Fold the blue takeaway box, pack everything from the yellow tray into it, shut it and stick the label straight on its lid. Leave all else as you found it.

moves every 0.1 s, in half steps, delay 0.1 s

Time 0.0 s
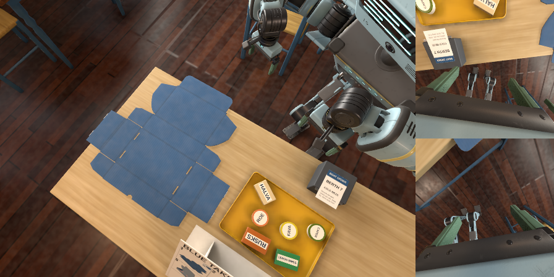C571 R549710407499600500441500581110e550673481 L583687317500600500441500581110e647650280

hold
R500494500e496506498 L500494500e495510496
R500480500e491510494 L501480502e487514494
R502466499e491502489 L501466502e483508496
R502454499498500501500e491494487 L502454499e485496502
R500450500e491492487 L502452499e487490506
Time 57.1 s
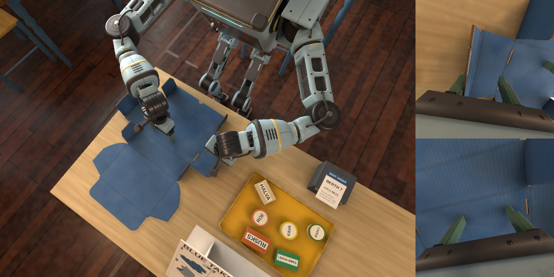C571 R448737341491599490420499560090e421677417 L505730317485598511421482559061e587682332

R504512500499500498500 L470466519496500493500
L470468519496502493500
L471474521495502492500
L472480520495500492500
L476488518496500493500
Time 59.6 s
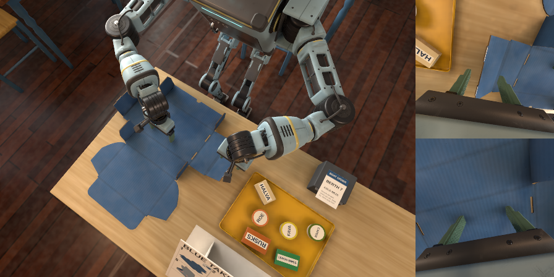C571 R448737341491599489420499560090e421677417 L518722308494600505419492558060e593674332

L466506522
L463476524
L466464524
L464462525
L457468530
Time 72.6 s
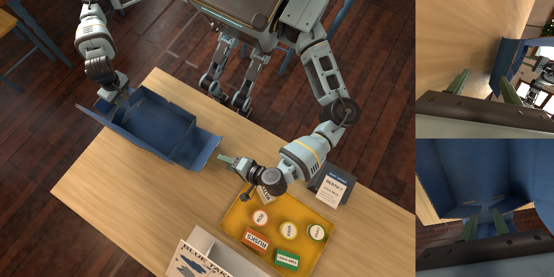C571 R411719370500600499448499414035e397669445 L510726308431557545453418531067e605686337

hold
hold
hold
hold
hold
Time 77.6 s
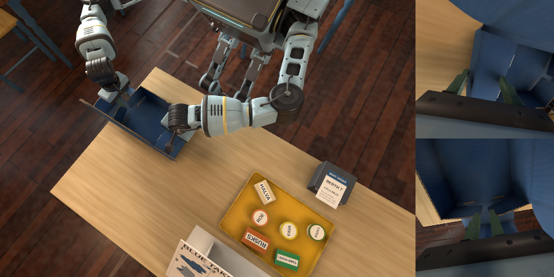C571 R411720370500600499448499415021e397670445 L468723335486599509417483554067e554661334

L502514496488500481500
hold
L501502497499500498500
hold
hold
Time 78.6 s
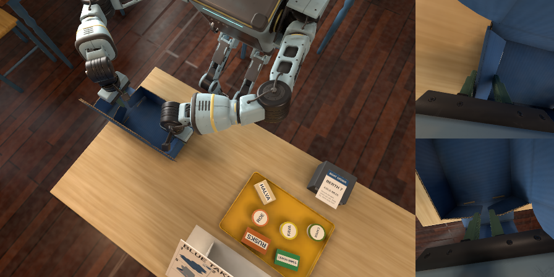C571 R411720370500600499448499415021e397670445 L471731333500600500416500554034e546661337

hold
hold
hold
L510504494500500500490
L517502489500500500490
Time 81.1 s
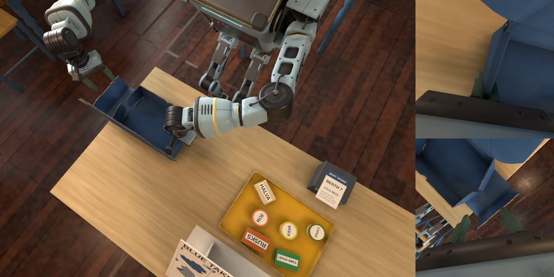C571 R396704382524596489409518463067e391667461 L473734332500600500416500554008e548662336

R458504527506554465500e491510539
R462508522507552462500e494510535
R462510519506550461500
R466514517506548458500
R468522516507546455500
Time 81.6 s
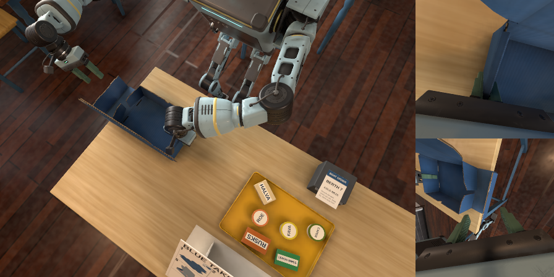C571 R385706388547585475414550511067e389670471 L473734332500600500416500554008e548662336

R473540510506544454500
R482562505503540453500
R500592496496524460500
R512606490488510470500e510560494
R514574489489502483500
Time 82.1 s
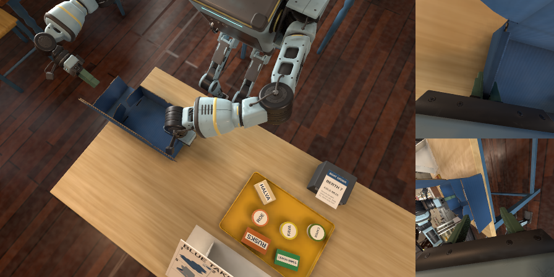C571 R382723390566562458448579534067e389682476 L473734332500600500416500554008e548662336

hold
hold
R501500502
R503502498
R519506485
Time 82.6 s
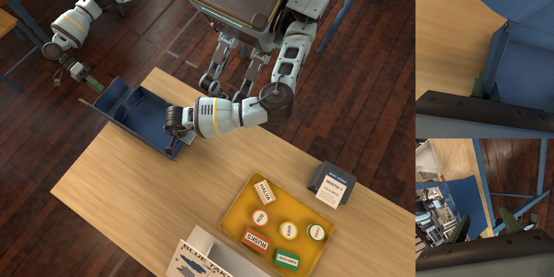C571 R383729389569557455452582531067e391687474 L473734332500600500416500554008e548662336

R539508472500498500500
R551506468499498498500
R550498470498500497500
R543492475498500497500
R535490480498500497500
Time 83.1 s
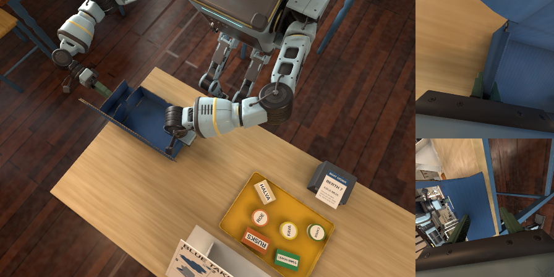C571 R393730382570556455453583530067e391689473 L473734332500600500416500554008e548662336

R520492487
hold
hold
hold
R516502492e499496498
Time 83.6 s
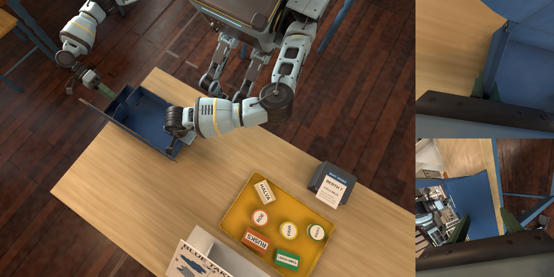C571 R397728379570555455454584529067e391689473 L473734332500600500416500554008e548662336

R529502486e498496497
R531498485
R524492489 L500498500500500500500
R518480491501500502500
R516470492
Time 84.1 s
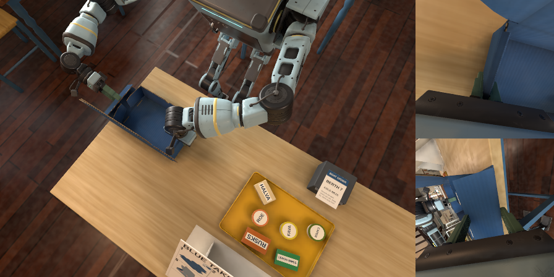C571 R403727376570555455454583529068e391689472 L473734332500600500416500555008e548662336

R520468490502498503500
R525472487502498503500
R519480488
hold
hold
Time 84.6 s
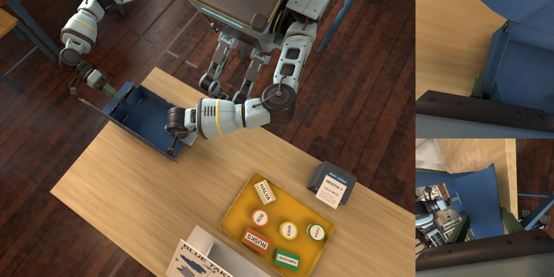C571 R406721374568558456451581531068e390685472 L474734331498600502416497554008e550663335

hold
R497510502498500497500
R487524509497500495500
R477534512496500493500
R470532517
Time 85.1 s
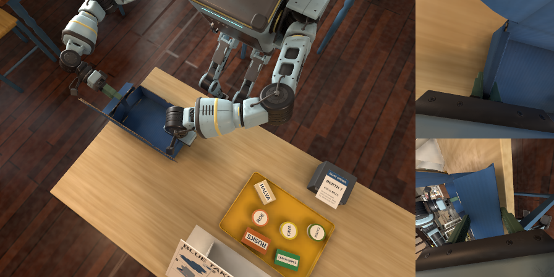C571 R404725375570556455452583530067e391687472 L473734332499600501416499554008e549663336

R457520525501500502500
R440504536504500507500e496484512
R430486542508500512500
R433476540511500517500
R461482525508500512500
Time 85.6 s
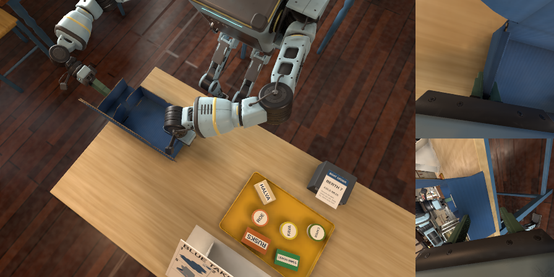C571 R390726384567561457449579532067e390686474 L473734332500600500416501554008e548662336

R487494509
hold
hold
R494466502503500512460 L500500500
R491432501506500525460
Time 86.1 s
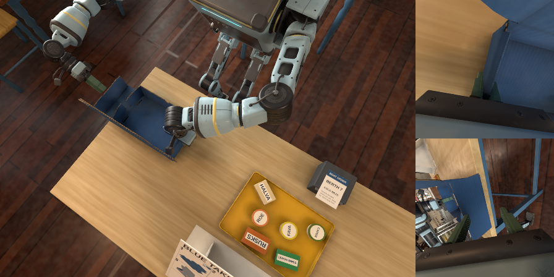C571 R386724386564565459445576535067e390683475 L473734332500600500416500554008e548662336

R497418492505502535460
R513430480504502540460e495448503
R540452455504504540467
R564480433504504540500
R566520432502506537500
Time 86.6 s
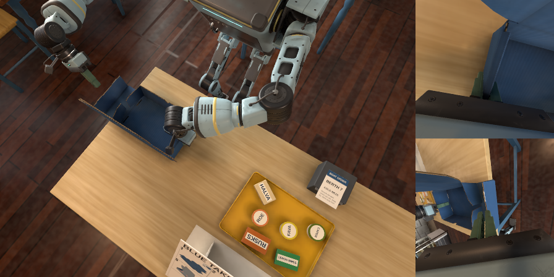C571 R390707379538584462424552540000e388672475 L473734332500600500416500554008e548662336

R553550445498506534500
R533578470499504524500e504516481
R523588483501504516500e504518483
R535560480502504511500
R558524465503502505500
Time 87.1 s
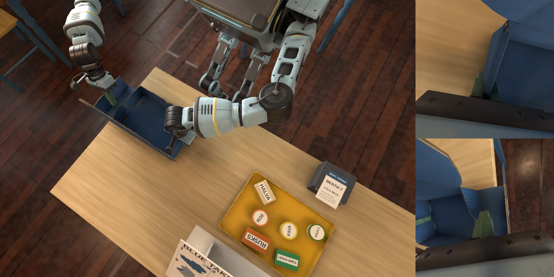C571 R401723368514591462416531544000e390673466 L473734332500600500416500554008e548662336

R564502455504502507500
R555500453506502510500
R539500449506502510500
R523500450505502508500
R507500460503502505500
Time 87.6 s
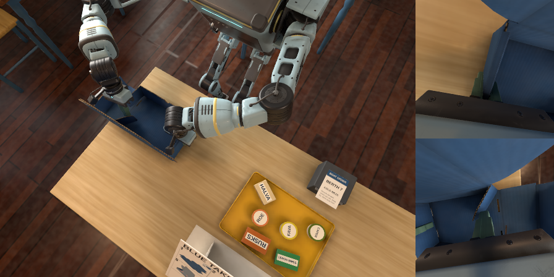C571 R415724355507594466415523547000e395673451 L473734332500600500416500554008e548663336

R498500475502502503500
R491498513499500498500
R485496550495498492500e472502560
R467492566492496488500e465500582
R453484563491496487500e468498584
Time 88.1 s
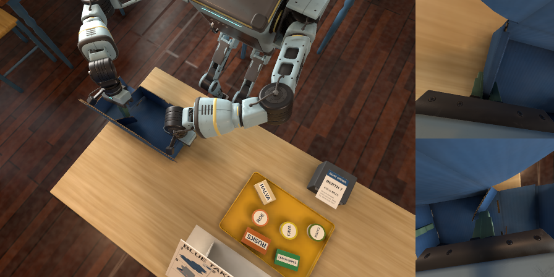C571 R413724358508593465415525547000e395673450 L473734332500600500416500554008e548662336

R452462552491496487500
R458436541490494485500
R465424539489494483500
R469430537489494483500
R481456522494496490500
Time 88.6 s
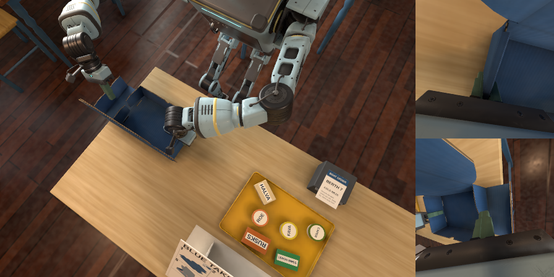C571 R402710371522588457418540540000e389671469 L473734332500600500416500554008e548663336

R494486506
hold
hold
hold
hold
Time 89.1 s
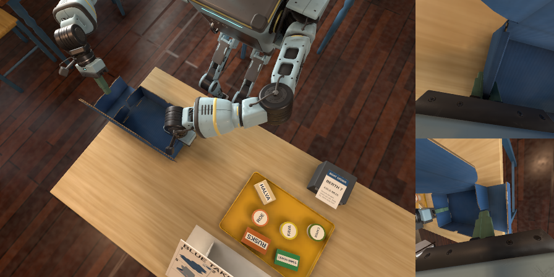C571 R400706373525586456418543538000e389670473 L473734332500600500416500554008e548663336

hold
R498500501
hold
hold
hold
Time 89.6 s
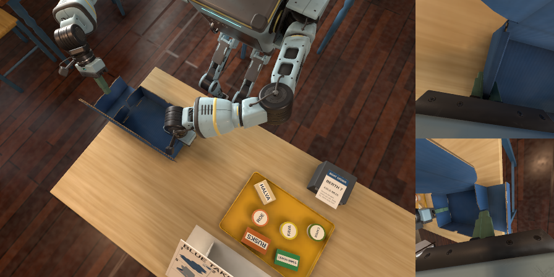C571 R400706373525586456418543538000e389670473 L473734332500600500416500554008e548663336

R467498526501498480540
R433498555504494462540
R419520566503494453540e498520527
R431546559502494451540
R454570539497496454539
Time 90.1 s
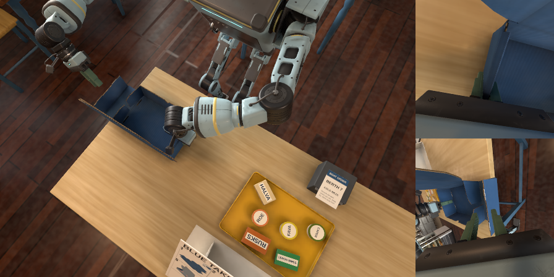C571 R387709384549577459432564536036e388673477 L473734332500600500416500554008e548662336

R480582517493498459500
R506584498493500471500
R526572486495500484500
R543544475495500492500
R553516468e502508496
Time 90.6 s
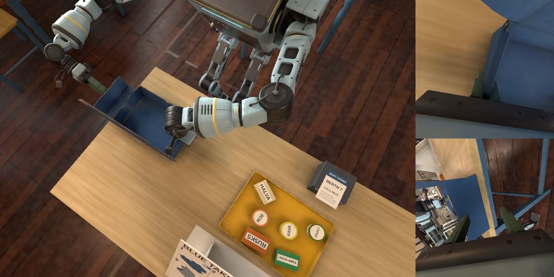C571 R387729386569557456452582531068e390686474 L473734332500600500416500554008e548662336

R552500469498500497500
R545494474498500497500
R537496476
R534496478
R530494483
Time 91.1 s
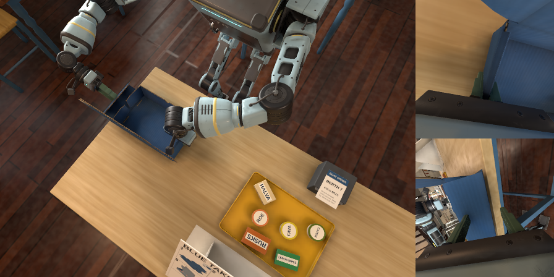C571 R399729378570555455454584529068e391688473 L473734332500600500416500554008e548662336

R523490488
R516480492501500502500
R513472491
R517468489502500503500
R525470487503500505500
